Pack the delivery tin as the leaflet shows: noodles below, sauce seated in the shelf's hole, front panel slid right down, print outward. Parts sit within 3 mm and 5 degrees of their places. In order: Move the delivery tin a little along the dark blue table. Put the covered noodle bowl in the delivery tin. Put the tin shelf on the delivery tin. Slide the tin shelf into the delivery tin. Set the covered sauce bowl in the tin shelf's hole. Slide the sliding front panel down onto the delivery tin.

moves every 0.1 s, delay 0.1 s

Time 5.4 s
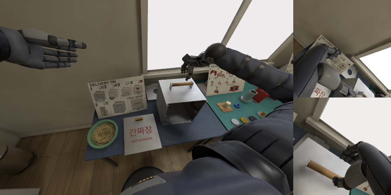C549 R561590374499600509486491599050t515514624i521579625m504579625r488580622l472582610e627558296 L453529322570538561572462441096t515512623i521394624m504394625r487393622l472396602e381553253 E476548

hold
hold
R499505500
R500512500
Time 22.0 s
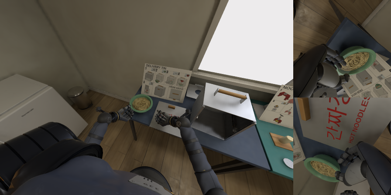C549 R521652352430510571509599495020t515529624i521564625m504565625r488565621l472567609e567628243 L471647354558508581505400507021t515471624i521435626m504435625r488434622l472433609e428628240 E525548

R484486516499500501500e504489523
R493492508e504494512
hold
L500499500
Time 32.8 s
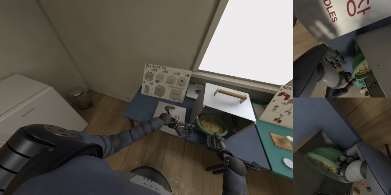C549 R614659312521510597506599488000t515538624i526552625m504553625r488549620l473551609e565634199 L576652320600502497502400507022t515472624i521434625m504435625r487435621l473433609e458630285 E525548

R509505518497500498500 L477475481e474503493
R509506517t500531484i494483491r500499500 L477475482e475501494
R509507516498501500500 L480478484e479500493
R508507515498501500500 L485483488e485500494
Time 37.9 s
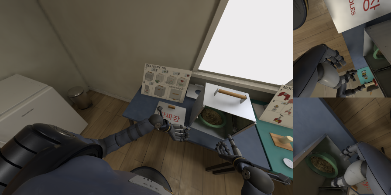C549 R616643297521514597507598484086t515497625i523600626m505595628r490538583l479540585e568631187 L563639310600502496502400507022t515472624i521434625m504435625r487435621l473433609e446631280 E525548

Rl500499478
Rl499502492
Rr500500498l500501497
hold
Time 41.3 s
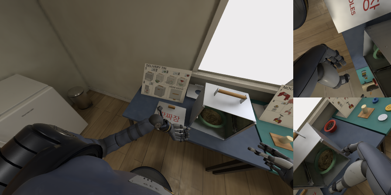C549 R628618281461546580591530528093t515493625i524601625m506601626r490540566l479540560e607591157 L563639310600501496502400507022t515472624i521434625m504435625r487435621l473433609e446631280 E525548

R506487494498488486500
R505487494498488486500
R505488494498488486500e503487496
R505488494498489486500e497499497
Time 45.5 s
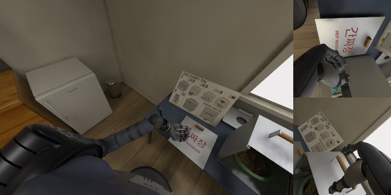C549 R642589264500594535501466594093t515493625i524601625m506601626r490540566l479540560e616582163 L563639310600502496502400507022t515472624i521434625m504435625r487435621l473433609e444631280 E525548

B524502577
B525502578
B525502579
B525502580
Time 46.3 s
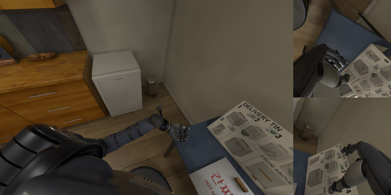C549 R642589265500594534501466594093t515493625i524601625m506601626r490540566l479540560e617582164 L563639310600502496502400507022t515472624i521434625m504435625r487435621l473433609e444631280 E525548

B524502579
B524502577
B523502574
B522502571
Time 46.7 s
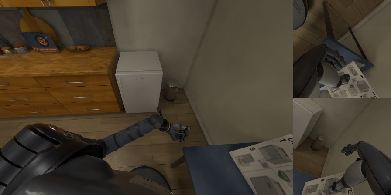C549 R642589265500594534501466594093t515493625i524601625m506601626r490540566l479540560e617582163 L563639310600502497502400507022t515472624i521434625m504435625r487435621l473433609e444631280 E525548

L500500500 B521502568
B520502564
B518502559
B517502554
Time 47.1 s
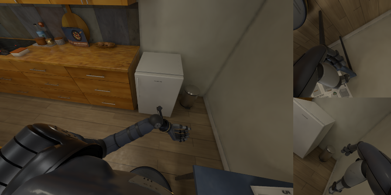C549 R642589264500594534501466594093t515493625i524601625m506601626r490540566l479540560e616582162 L563639310600502497502400507022t515472624i521434625m504435625r487435621l473433609e444631280 E525548

B516502550
R500500499 B514501544
R500500499 B512501538
L500499499 B510501534
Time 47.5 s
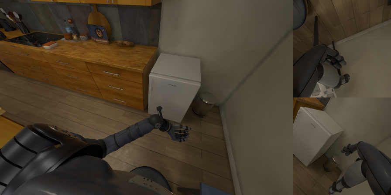C549 R642589264500594534501466594093t515493625i524601625m506601626r490540566l479540560e615582161 L563639310600502497502400507022t515472624i521434625m504435625r487435621l473433609e445631280 E525548

R499499498 B508501529
B506501523
L500500499 B505501517
R500500498 L501500499500501500500 B503501511
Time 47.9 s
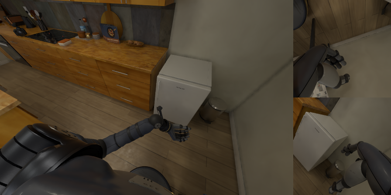C549 R642589264500594534501466594093t515493625i524601625m506601626r490540566l479540560e615582159 L563639310600502497502400507022t515472624i521434625m504435625r487435621l473433609e445631280 E525548

hold
hold
hold
hold
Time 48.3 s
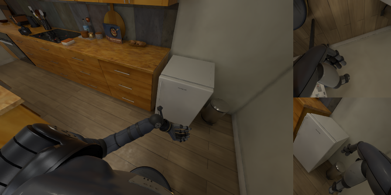C549 R642589264500594534501466594093t515493625i524601625m506601626r490540566l479540560e614583159 L563639310600502496502400507022t515472624i521434625m504435625r487435621l473433609e446631281 E525548

hold
hold
hold
hold
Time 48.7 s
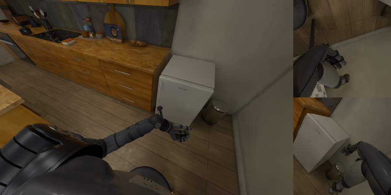C549 R642589264500594534501466594093t515493625i524601625m506601626r490540566l479540560e614583158 L563639310600502496502400507022t515472624i521434625m504435625r487435621l473433609e446631280 E525548

B499500500
B495500501
B488500503
B480500506
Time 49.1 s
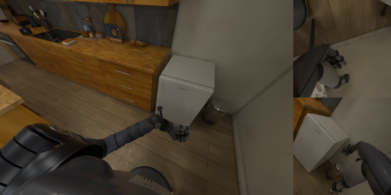C549 R642589264500594534501466594093t515493625i524601625m506601626r490540566l479540560e613582157 L563639309600502496502400507022t515472624i521434625m504435625r487435621l473433609e445631279 E525548

B472500511
B465499515
B458499518
B452498518
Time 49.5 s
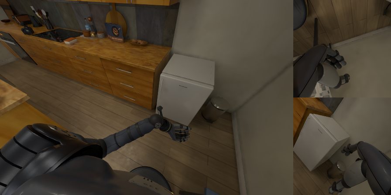C549 R642589264500594534501466594093t515493625i524601625m506601626r490540566l479540560e613583156 L563639310600502496502400507022t515472624i521434625m504435625r487435621l473433609e444631278 E525548

B447498518
B442498517
B437497516
B434497517
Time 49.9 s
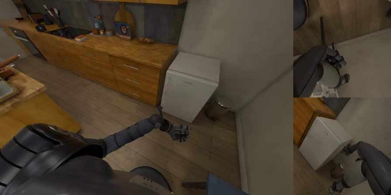C549 R642589264500594534501466594093t515493625i524601625m506601626r490540566l479540560e613582156 L563639309600502496502400507022t515472624i521434625m504435625r487435621l473433609e444631276 E525548

B432497515
B430497513
B429497513
B429498511
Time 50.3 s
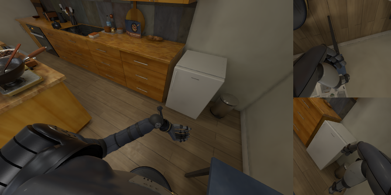C549 R642589264500594534501466594093t515493625i524601625m506601626r490540566l479540560e613582155 L563639310600502496502400507022t515472624i521434625m504435625r487435621l473433609e444631276 E525548

B430498510
B432498511
B435498511
B439498509
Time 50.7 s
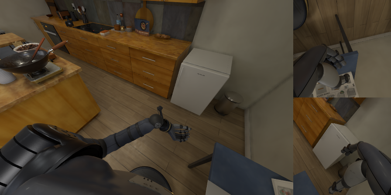C549 R642589264500594535501465594093t515493625i524601625m506601626r490540566l479540560e613583156 L563639310600502496502400507022t515472624i521434625m504435625r487435621l473433609e444631277 E525548

B443499509
B448499507
B454499507
B460499507
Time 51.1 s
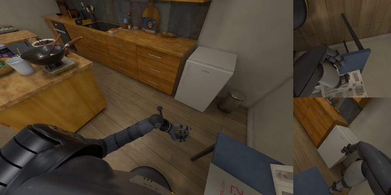C549 R642589264500594535501465594093t515493625i524601625m506601626r490540566l479540560e613583157 L563639310600502496502400507022t515472624i521434625m504435625r487435621l473433609e445631279 E525548

B466499505
B473499503
B481499501
B490499500
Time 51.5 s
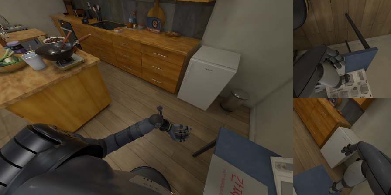C549 R642589264500594535501465594093t515493625i524601625m506601626r490540566l479540560e614583158 L564639310600502496502400507022t515472624i521434625m504435625r487435621l473433609e446631280 E525548

B496499498
B499499492
B498499481
B496499468
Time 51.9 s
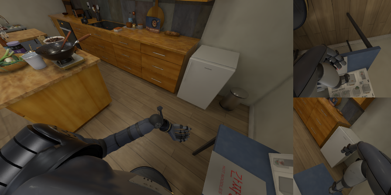C549 R642589264500594534501466594093t515493625i524601625m506601626r490540566l479540560e613582157 L563639309600502496502400507022t515472624i521434625m504435625r487435621l473433609e446631280 E525548

R500499496 L500499497 B494499454
B492500442
L501500499 B491500434
R500500499 B490500428
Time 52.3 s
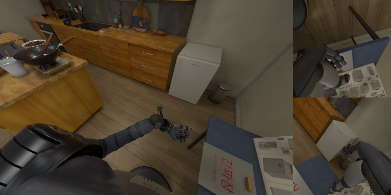C549 R642589263500594534501466594093t515493625i524601625m506601626r490540566l479540560e612583155 L564639309600502496502400507022t515472624i521434625m504435625r487435621l473433609e447631281 E525548

B490500424
B489500422
L500499499 B489500423
B490500426
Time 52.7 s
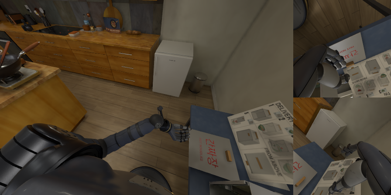C549 R642589263500594534501466594093t515493625i524601625m506601626r490540566l479540560e612583155 L564639309600502496502400507022t515472624i521434625m504435625r487435621l473433609e448631281 E525548

B491500432
B492500442
B493500453
R499500502 L499500501 B495499466
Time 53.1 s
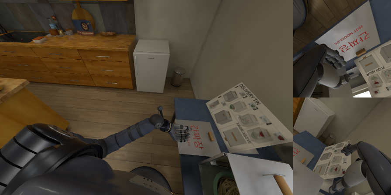C549 R642589263500594535501465594093t515493625i524601625m506601626r490540566l479540560e612583157 L564639309600502496502400507022t515472624i521434625m504435625r487435621l473433609e447631281 E525548

B497499480
R499500502 L499501502
R499500503 L498501502
hold
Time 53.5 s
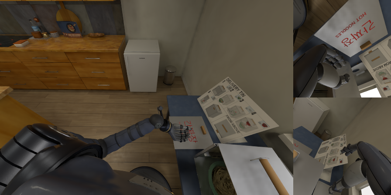C549 R642589264500594535501465594093t515493625i524601625m506601626r490540566l479540560e614583159 L564639310600502496502400507022t515472624i521434625m504435625r487435621l473433609e446631281 E525548

hold
hold
hold
hold
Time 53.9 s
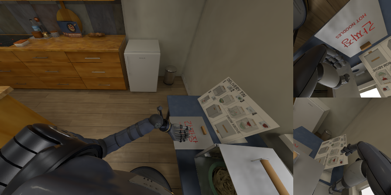C549 R642589264500594535501465594093t515493625i524601625m506601626r490540566l479540560e614583159 L563639310600502496502400507022t515472624i521434625m504435625r487435621l473433609e446631281 E525548

B500500500
E489500
E466500
E433500
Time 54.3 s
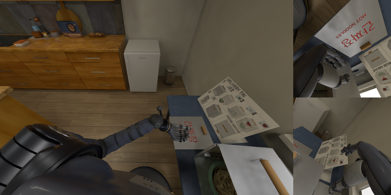C549 R641589267499594534499466594093t515493625i524601625m506601626r490540566l479540560e616583161 L561639311600502498502400507022t515472624i521434625m504435625r487435621l473433609e445631279 E524548

E401500
E375500
E359500
E357500
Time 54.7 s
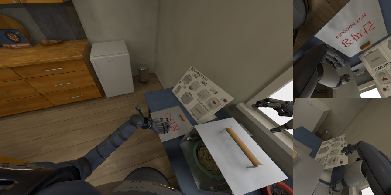C549 R613589321485594531459466585093t515493625i524601625m506601626r490540566l479540560e634583214 L522639327591502540499400507022t515472624i521434625m504435625r487435621l473433609e430631249 E499548

E367500
E389500
E422500
E456500
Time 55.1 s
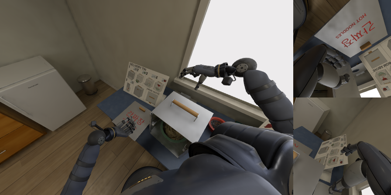C549 R549589365471594518421466550093t515493625i524601625m506601626r490540566l479540560e623583285 L468639322556502583495400505022t515472624i521434625m504435625r487435621l473433609e431631206 E467548

hold
hold
hold
hold
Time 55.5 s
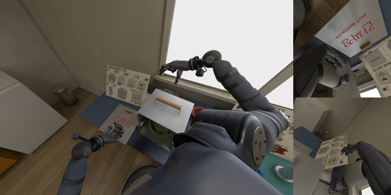C549 R534589368469594515416466542093t515493625i524601625m506601626r490540566l479540560e617583297 L459639317547502588495400505022t515472624i521434625m504435625r487435621l473433609e434631199 E461548

hold
hold
R504508505499500499500
R509517510499500497500
R515526517498500496500
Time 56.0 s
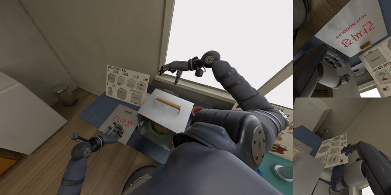C549 R536592371471595514415468542093t515493625i524601625m506601626r490540566l479540560e617583297 L459639317547502588495400505022t515472624i521434625m504435625r487435621l473433609e434631199 E461548

R520533522497500494500
R522536524497500494500
R522535525497500494500e499492510
R522534525497500494500e498490514
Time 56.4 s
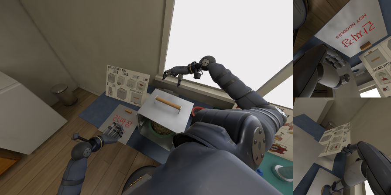C549 R545608381479597510413477543093t515493625i524601625m506601626r490540566l479540560e616581301 L459639317547502588495400505022t515472624i521434625m504435625r487435621l473433609e434631199 E461548

R522535525497501494500e497491515
R522536525498501494500e495491518
R521536524498500493500
R519538522497500493500
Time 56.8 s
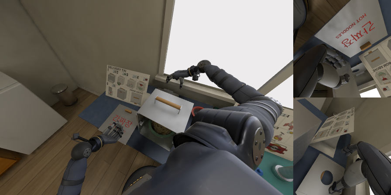C549 R555624392488599505411487544093t515493625i524601625m506601626r490540566l479540560e614576309 L459639317547502588495400505022t515472624i521434625m504435625r487435621l473433609e434631199 E461548

R517540520497500494500
R514542517498500494500
R512542513498500494500
R508535508499501496500
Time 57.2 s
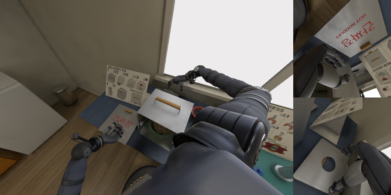C549 R562642399498600500410498544093t515493625i524601625m506601626r490540566l479540560e608574318 L459639317547502588495400505022t515472624i521434625m504435625r487435621l473433609e434631199 E461548

R504526504499501498500e491511506
R501515500
hold
R500501499501500499500
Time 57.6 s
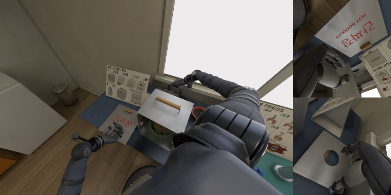C549 R563649400499600500411499545093t515493625i524601625m506601626r490540566l479540560e605578320 L459639317547502588495400505022t515472624i521434625m504435625r487435621l473433609e434631199 E461548

hold
hold
hold
hold
R500507500
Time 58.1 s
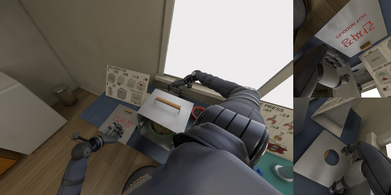C549 R563649400500600500411500545093t515493625i524601625m506601626r490540566l479540560e606577320 L459639317547502588495400505022t515472624i521434625m504435625r487435621l473433609e434631199 E461548

R500516500
R500526500
R501532501
R501535500
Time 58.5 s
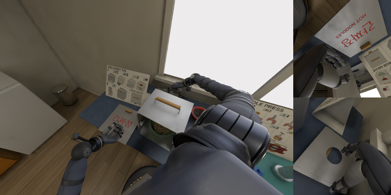C549 R564660401500600500411500545093t515493625i524601625m506601626r490540566l479540560e602586320 L459639317547502588495400505022t515472624i521434625m504435625r487435621l473433609e434631199 E461548

R501534500
R500531500
R500527500
R499524500
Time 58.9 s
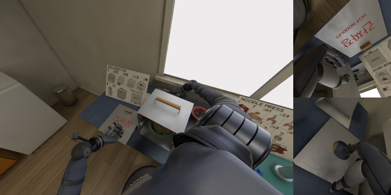C549 R564674401500600500411500545093t515493625i524601625m506601626r490540566l479540560e594595321 L459639317547502588495400505022t515472624i521434625m504435625r487435621l473433609e434631199 E461548

R500520500
R500512500
hold
hold
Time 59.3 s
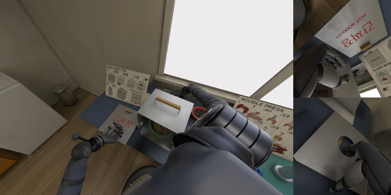C549 R564679401500600500410500545093t515493625i524601625m506601626r490540566l479540560e590598321 L459639317547502588495400505022t515472624i521434625m504435625r487435621l473433609e434631199 E461548

hold
hold
R500500500t500503500i500496500m500497500
Rt500511500i500488500m500489500
Rt500511500i500488500m500489500
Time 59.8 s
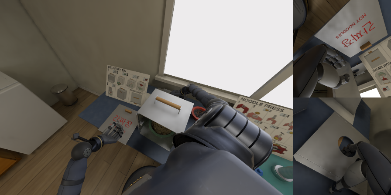C549 R564679401500600500411500545088t515495625i523597626m506599626r490540566l479540560e590598321 L459639317547502588495400505022t515472624i521434625m504435625r487435621l473433609e434631199 E461548

Rt500509500i500489500m500489500
Rt500498500i500502500m500488500
Rt500501500i500499500m500500499
Rt500515500i500494500m500498499r500500498l500500498
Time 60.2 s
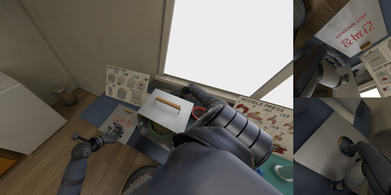C549 R564679401500600500411500545073t515500625i524590626m506586626r490540566l479540560e590598321 L459639317547502588495400505022t515472624i521434625m504435625r487435621l473433609e434631199 E461548

Rt501531498i499486500m500493498r500500497
Rt502536496i499483500m500485498l501500497
Rt502533496i499482499r500500497
Rt502530494i499475497m500484497r500500497l501501498
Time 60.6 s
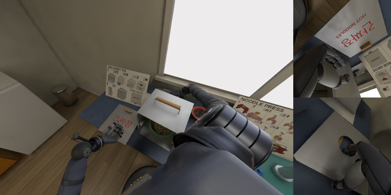C549 R564679401500600500411500545058t515512624i524588625m506582625r490540563l479540557e590598321 L459639317547502588495400505022t515472624i521434625m504435625r487435621l473433609e434631199 E461548

Rr500500497l500500498
Rr500500497l500500498
Ri498479498m499489498r500500497l500500498
R500498500
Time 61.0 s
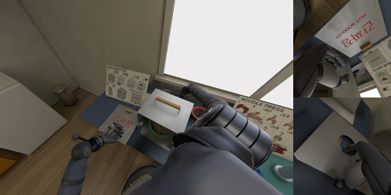C549 R564679401500600500411500545054t515512624i524585625m507579624r491540560l479540554e590598321 L459639317547502588495400505022t515472624i521434625m504435625r487435621l473433609e434631199 E461548

R500491500m499490498r500501498l500501498
R500484499
R500481495501500501500e519486494
R499482489501500503500t503529495r499501499l500501499
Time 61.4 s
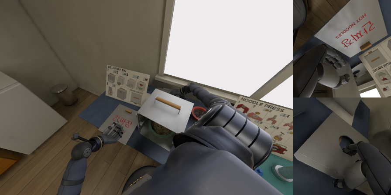C549 R564675400500600500411500545054t515513623i524585625m506579624r491541557l479541552e595595320 L459639317547502588495400505022t515472624i521434625m504435625r487435621l473433609e434631198 E461548

R499486483502500504500
R498488478503501505500
R498490475503501505500r500502499l500500499
R498490477502501505500
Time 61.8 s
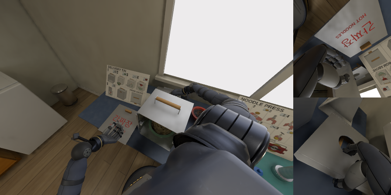C549 R563669392495600503411494545054t515513623i524585625m506579624r490542557l478542552e606589311 L459639317547502588494400505022t515472624i521434625m504435625r487435621l473433609e434631199 E461548

R498493486
hold
hold
R500500500500500501500
